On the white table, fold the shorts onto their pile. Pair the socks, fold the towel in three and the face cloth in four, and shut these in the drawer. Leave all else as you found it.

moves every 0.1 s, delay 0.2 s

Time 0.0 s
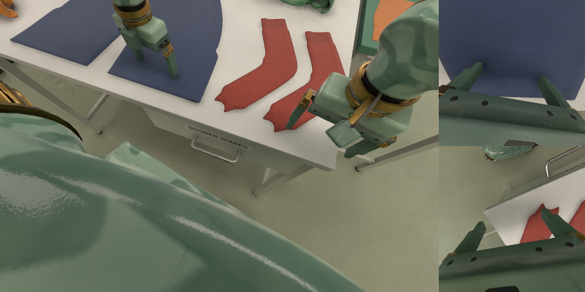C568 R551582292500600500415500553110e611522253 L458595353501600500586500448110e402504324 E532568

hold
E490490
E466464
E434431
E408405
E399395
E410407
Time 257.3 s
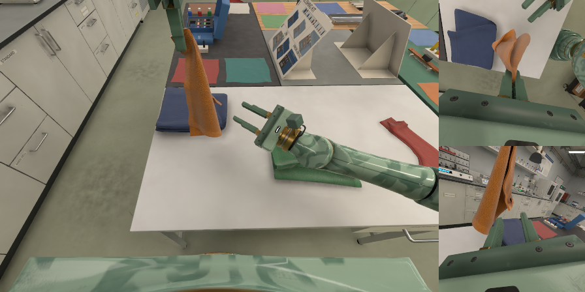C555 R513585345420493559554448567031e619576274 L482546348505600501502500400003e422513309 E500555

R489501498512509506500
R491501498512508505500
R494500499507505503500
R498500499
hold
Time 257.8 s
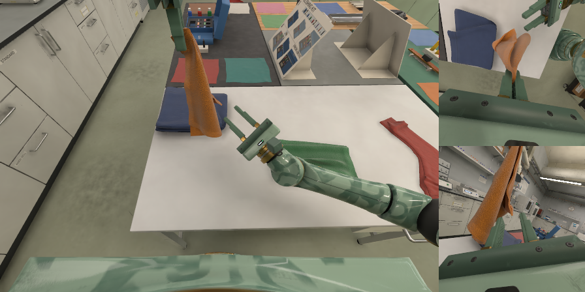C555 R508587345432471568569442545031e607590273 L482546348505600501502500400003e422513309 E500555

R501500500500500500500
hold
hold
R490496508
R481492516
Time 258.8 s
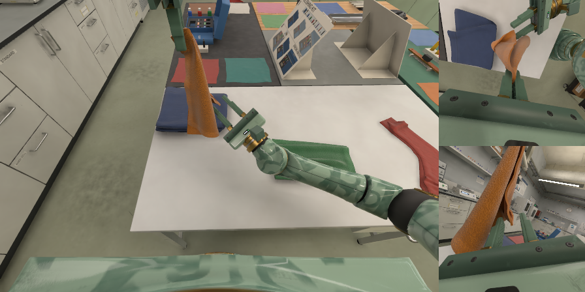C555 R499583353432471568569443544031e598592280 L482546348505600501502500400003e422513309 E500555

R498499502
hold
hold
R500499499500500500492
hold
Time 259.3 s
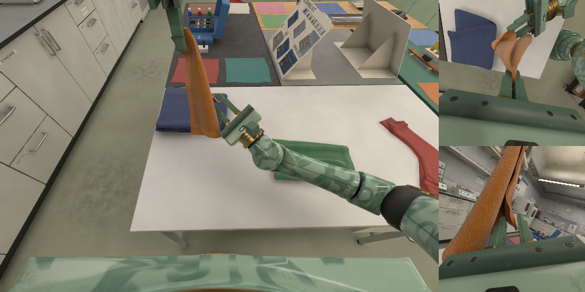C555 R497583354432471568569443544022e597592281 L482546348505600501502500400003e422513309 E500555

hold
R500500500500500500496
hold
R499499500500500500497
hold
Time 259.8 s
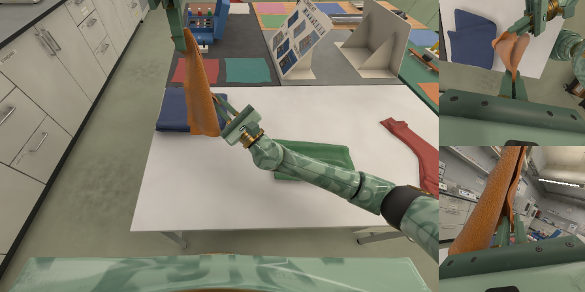C555 R497583354432471568569443544010e597592281 L482546348505600501502500400003e422513309 E500555

R500499499500500500505
hold
hold
R500500500500500500497
hold
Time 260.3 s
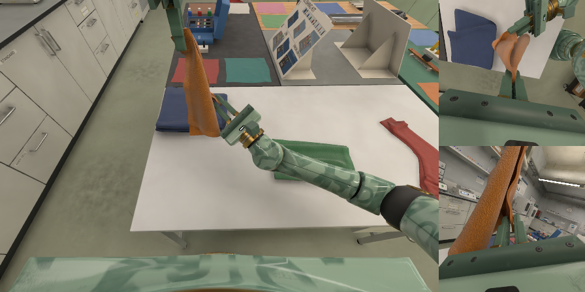C555 R497583354432471568569443545010e597592281 L482546348505600501502500400003e422513309 E500555

R500499500500500500505
R500499499
R500499499500500500497
hold
hold
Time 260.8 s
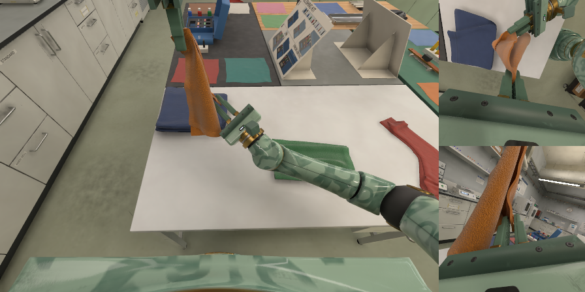C555 R497583354432471568569443545009e597592281 L482546348505600501502500400003e422513309 E500555

hold
hold
R499500500501500500495
hold
R500499500500500500500
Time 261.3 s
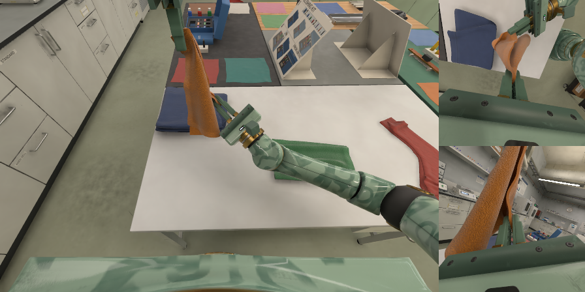C555 R497583354432471568569443545003e597592281 L482546348505600501502500400003e422513309 E500555

R500499499
hold
hold
hold
hold
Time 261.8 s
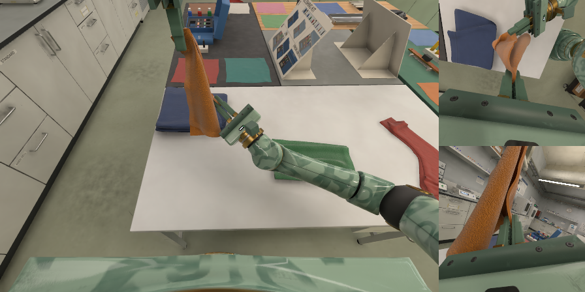C555 R497583354432471568569443544003e597592281 L482546348505600501502500400003e422513309 E500555

hold
hold
hold
hold
Re495510490
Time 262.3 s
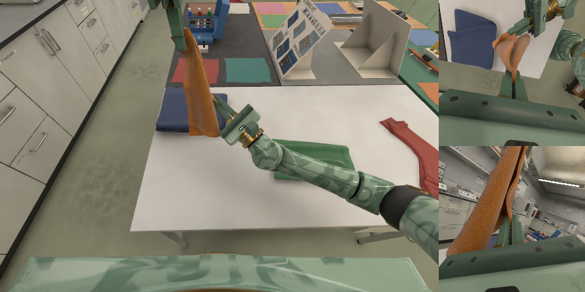C555 R497583354432471568569443544003e597592281 L482546348505600501502500400003e422513309 E500555

Re489521479
Re485523476
Re484521478
Re484518481
Re486514484
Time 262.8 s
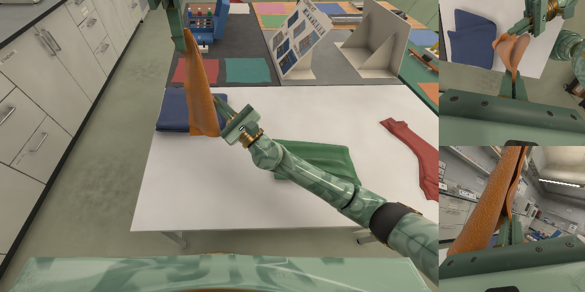C555 R497583355432471568569443544003e591601272 L482546348505600501502500400003e422513309 E500555

Re488510488
Re490507491
Re492506493
R500499499499500499500
R503498496496499496500 L499500497500501501500
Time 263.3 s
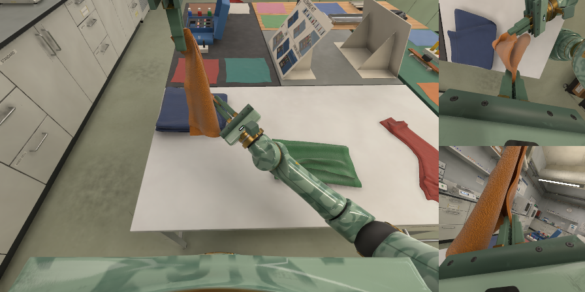C555 R497583355432471568569443544003e586606266 L482546348505600501502501400003e422513309 E500555

R507497493493498492500e502503489 L499501494
R508497492491497490500e504501491 L498502493500500502500
R509498493490497490500 L498502494
R509497493490497491500 L498503494499500502500
R509498492490497490500 L498504494
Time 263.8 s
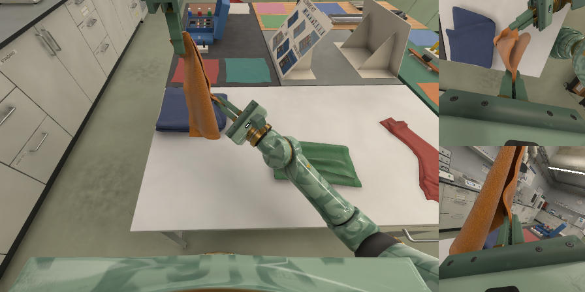C555 R500582352427490568559441555003e586608261 L481547346503600501501501400003e421513309 E500555

R508498492490497490500 L498504494500500502500
R508497492490497490500 L498505493
R508497493490497490500 L498505494500500502500
R508498492490497490500 L497505494
R508498492490497491500e520481520 L498506494500500501500
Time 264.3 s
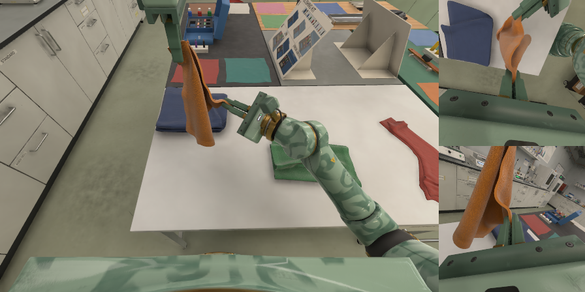C555 R505581348425513564547442567003e590605263 L480549343500600500501500400003e420513309 E500555

R508497492490497490500e520478522 L498507494500500502500
R508498493490497490500e516478522 L498508494
R508497493490497490500 L498509494500500502500
R508498492490497490500 L497510493
R509497492490497490500 L497511494500500501500
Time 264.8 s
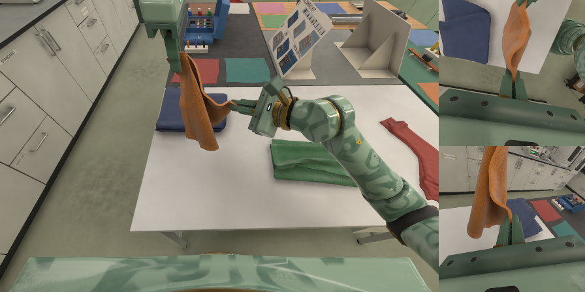C555 R510579344427541555532449580003e601593276 L479554340496600501501501400003e418514308 E500555

R508497492489497490500 L497512494499500502500
R508497492489497490500 L498512494
R509498492490497490500 L498511494500501501500
R509497493490497490500 L498511493500501502500
R508497493490497490500 L498511493500500502500
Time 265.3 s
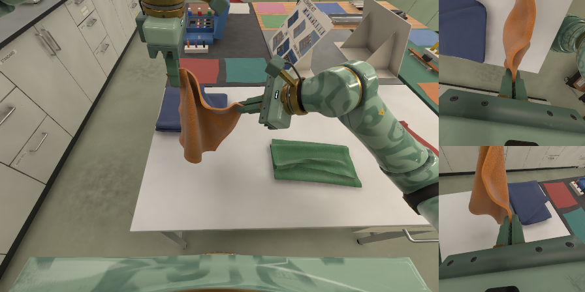C555 R515578339435563541519461590003e605580286 L478560337494600500501500400003e416518308 E500555

R508497492490497490500 L498511494500500502500
R509498492490498490500 L497511494
R509498492489498490500 L497512493500500501500e496511501
R509498492489497490500 L497512493500500502500
R508497492490497490500 L498511494
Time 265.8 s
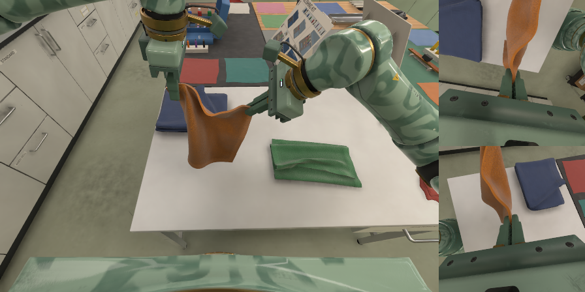C555 R520577335447581524509476597003e606568294 L476567334490600500501500400003e414521309 E500555

R508497492490497490500 L498511494499500502500
R509497492490497490500 L498512494499500502500
R509497492490497490500 L498513494
R508497492490497491500 L498511494500501501500
R505498495494499494500 L498506496
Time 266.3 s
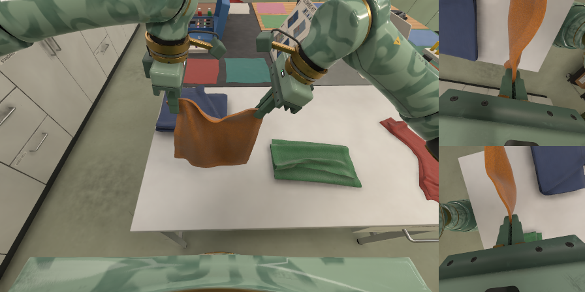C555 R524576332461592507501492600003e605559299 L475573331487599500501500400003e414524309 E500555

L499502498500500501500
hold
hold
hold
R499500500499499500500
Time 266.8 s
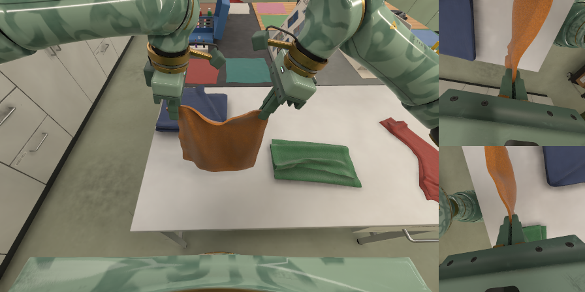C555 R526576330467595500500500600003e603554302 L475576330486599500501500400003e413526309 E500555

hold
R500499500500500500500
hold
hold
R500500499
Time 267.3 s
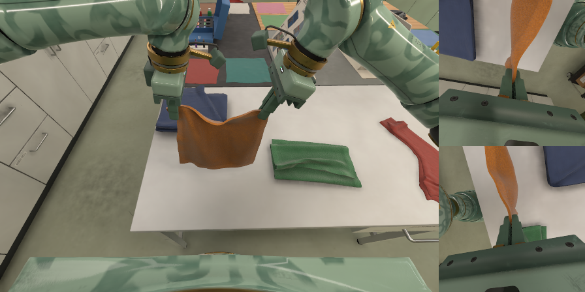C555 R526576330467595500499500600003e603554302 L475576330486599500501500400003e413526309 E500555

hold
hold
hold
hold
hold
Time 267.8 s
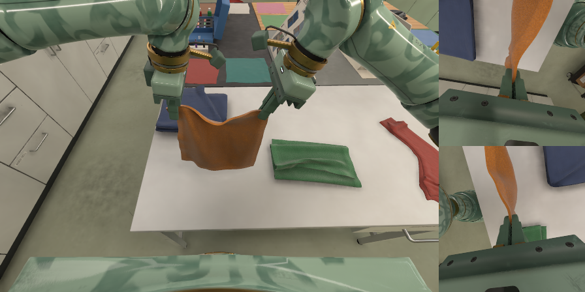C555 R526576330467595500499500600003e603554302 L475576330486599500501500400003e413526309 E500555

hold
hold
hold
hold
hold
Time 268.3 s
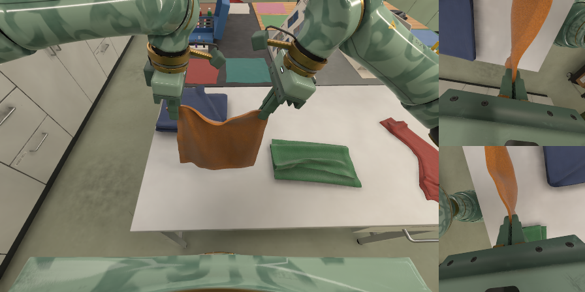C555 R526576330467595500499500600003e603554302 L475576330486599500501500400003e413526309 E500555

hold
hold
hold
hold
hold
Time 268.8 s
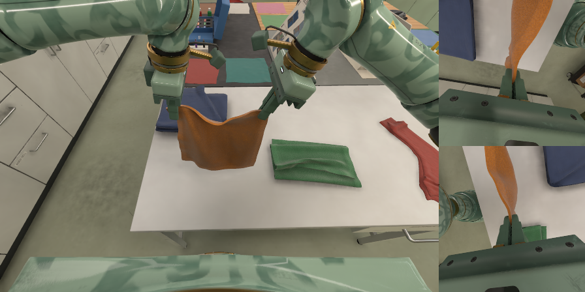C555 R526576330467595500499500600003e603554302 L475576330486599500501500400003e413526309 E500555

hold
hold
hold
hold
hold
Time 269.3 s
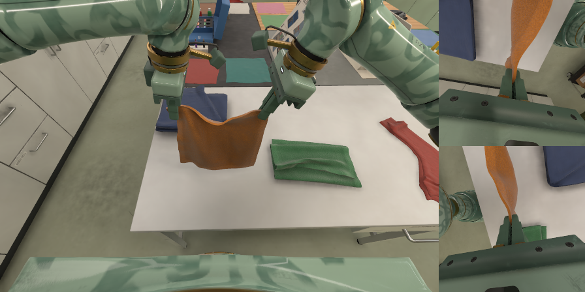C555 R526576330467595500499500600003e603554302 L475576330486599500501500400003e413526309 E500555

hold
hold
hold
R502505492500500501500 L500506492500500501500
R504510484 L499512484500500502500
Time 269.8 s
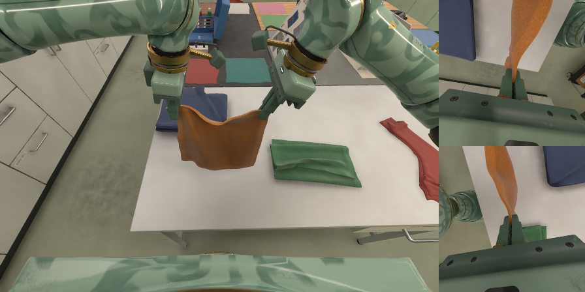C555 R526576330467595500499500600003e603554302 L475576330486599500501500400003e413526309 E500555

R505511482500500502500 L499514482500500502500
R504511484e508515489 L499514484500500502500
R503511487499500502500 L499513487500500502500
R502510489 L499511490500500502500
R502509492500500501500 L500510493500500502500
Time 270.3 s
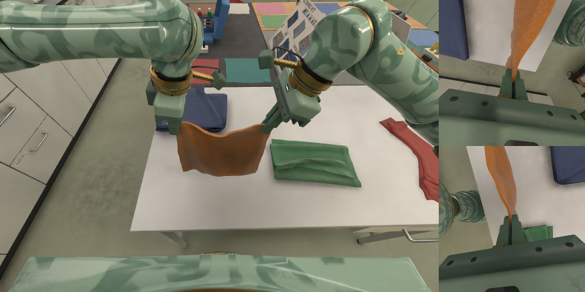C555 R528582323464593500499500600003e608561296 L474583322482598500501500400003e413528310 E500555

R501508495500500502500 L500510495499500502500
R500508497 L500509497
R500508499 L500507499
R500507500 L499507499
R500507501 L499507500
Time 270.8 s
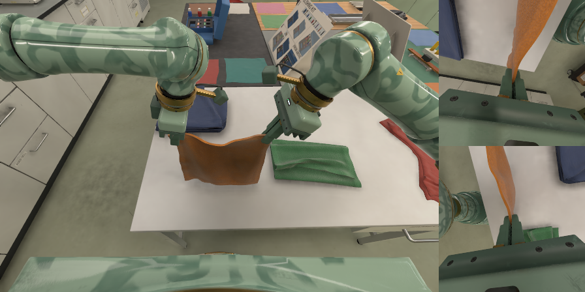C555 R528586320462593500499500600003e610564293 L474588320479598499501500400003e414530310 E500555

R500508505 L500507505
R500508510 L500508511
R500508516 L500509516e504513502
R500509519 L500509519e505513502
R500508519 L500507519501500500500e503510501
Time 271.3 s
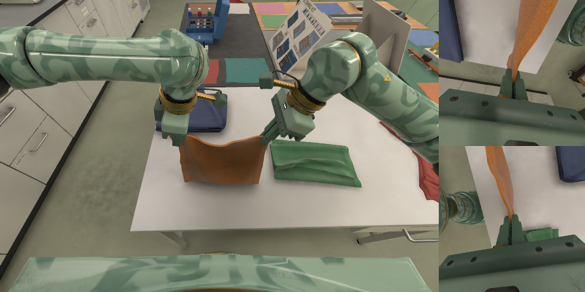C555 R528591324462593499499500600003e609566292 L474592323479598499501499400003e414533311 E500555

R500506517 L500506517e504508501
R500505516 L499506516e504508501
R500506516 L500506516e504508501
R500507516 L500506517e504508501
R500507517 L500507517e506508502
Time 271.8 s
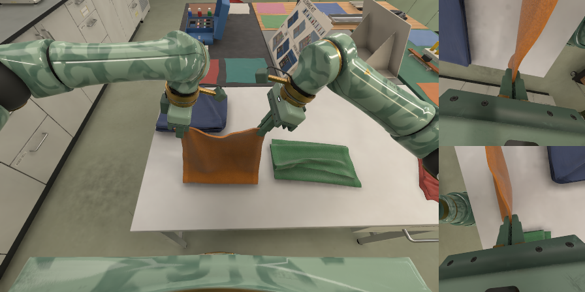C555 R528595335462593499499500600003e606566295 L474597334479598500501500400003e417540311 E500555

R500507517 L499508516e505510501
R499508516 L500508516
R500511516 L500511516
R500514516 L500514516
R500516516 L500515517
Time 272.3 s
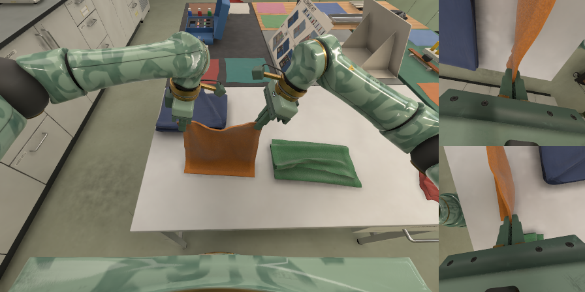C555 R528600344462593499499500600003e602567298 L474602343479598500501500400003e420545312 E500555

R500516516 L500515517
R500516515 L500516515
R500515514 L500515513
R500515513 L500514513
R500514513 L500514513
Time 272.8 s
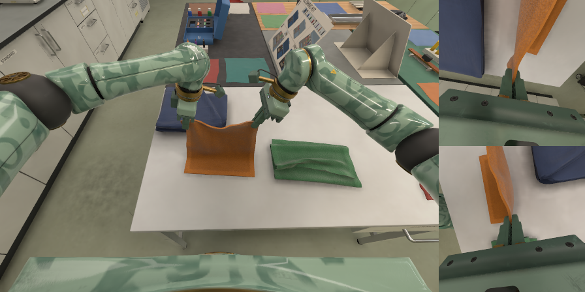C555 R528608352462592499499501600003e598569299 L474610351479598499502500400003e424551312 E500555

R500514512 L500514512
R500513511 L499514510
R500508506 L500508506
hold
hold
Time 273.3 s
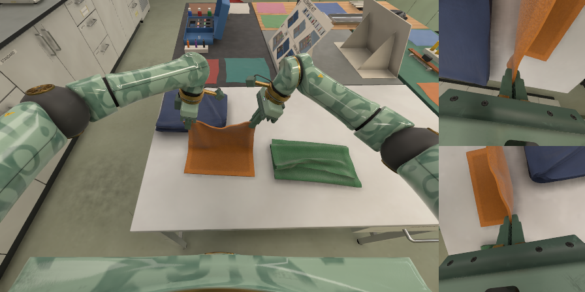C555 R528616359462592499499500600003e592570301 L473618358479598500501500400003e430557312 E500555

R500499499500500499500
hold
hold
hold
R500502497504500501500 L500502498504501501500
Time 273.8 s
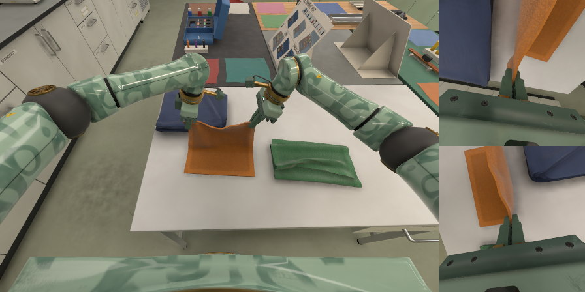C555 R528616359463593500499500600003e592570301 L474618358480598500501500400003e430557312 E500555

R500506494508500502500 L500506496507501501500
R500508491509499502500e512517484 L499508494509500501500
R500508490509499502500 L499508492509500501500
R499510487510500502500 L499509490510500501500
R500512484511500502500 L499511489511500501500
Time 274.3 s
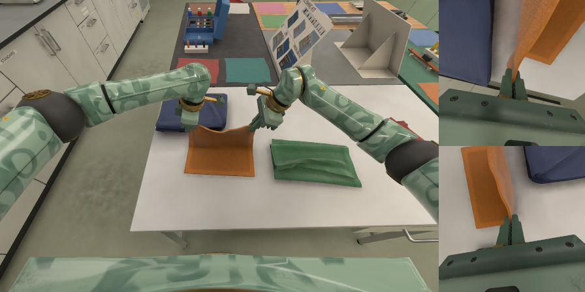C555 R528619356460591511499487599003e597576295 L473621356478597512501513401003e425559310 E500555

R500513483511499503500 L499512487512500501500
R499513483511499503500 L499512486511500501500
R499512483510499502500 L499512487509500500500
R500511484508499502500 L499511488508500500500
R500511485507500502500 L500511488507500501500
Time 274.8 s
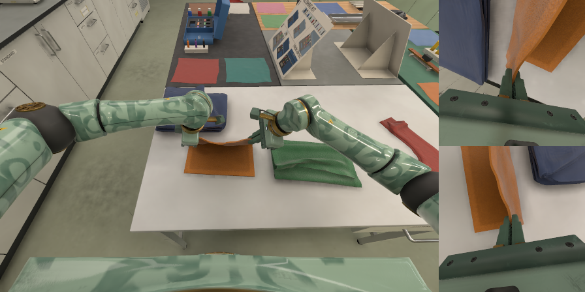C555 R528626347456585529499468595003e605584282 L473627350476592531501532405003e419564307 E500555

R500512486507500502500 L500511489507500501500
R500512487507499502500 L500510490507499501500
R500511488507499501500 L499511489507499501500
R500511488506500501500 L500511490506500500500
R500512487504500501500 L499512490505500500500
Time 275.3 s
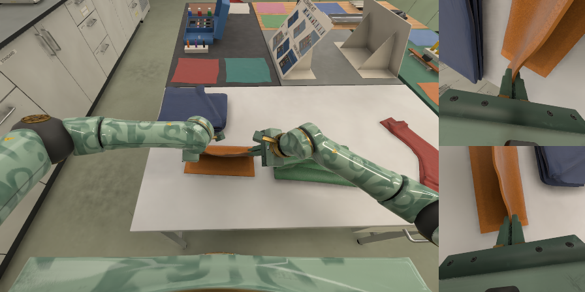C555 R528632340453580538499457590003e608589273 L473633344474587542501543410003e418568305 E500555

R500512488504499501500 L499511490504500501500
R500512489504499501500 L499512490504500501500
R500512489504500501500 L500511491504500500500
R500511490503500501500 L500511492503500500500
R500507494 L500506495502500500500
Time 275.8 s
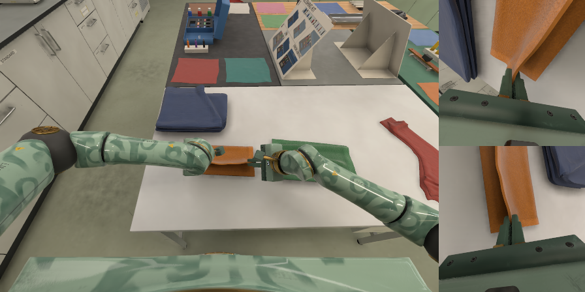C555 R528639334452576544499449586003e610592264 L472640339474583549501551414003e418573303 E500555

R500503498501500500500 L500502498
hold
hold
R500499500500500500510 L500499500500500500510
R500499500500500500505 L500499500500500500505
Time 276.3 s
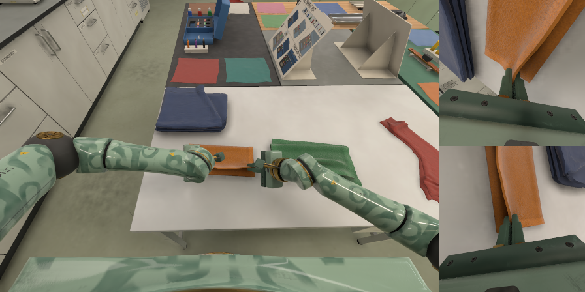C555 R528642332451574546499447585003e610594260 L472642337474582551501553415003e418575301 E500555

L500500500500500500504
hold
R500499499500500500506
hold
hold
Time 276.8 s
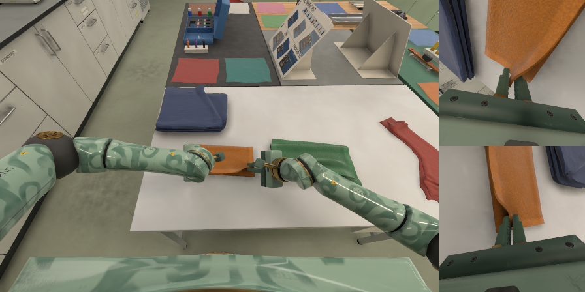C555 R528641332451574546499447585006e610594261 L472642337474582551501553415012e418575301 E500555

hold
R500500500500500500506 L500499500500500500506
hold
hold
hold
R500499499 L500499499
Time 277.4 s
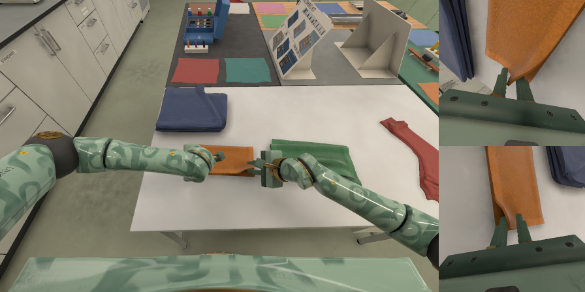C555 R528641332451574546499447585018e610594261 L472642337474582551501553415018e418575301 E500555

R501496498 L501496496
R504493496 L503493494
R507489493 L505488491
R509487490500500500503 L506484489501500500503
R510485490 L505483490
R510484491 L504483492499499500500
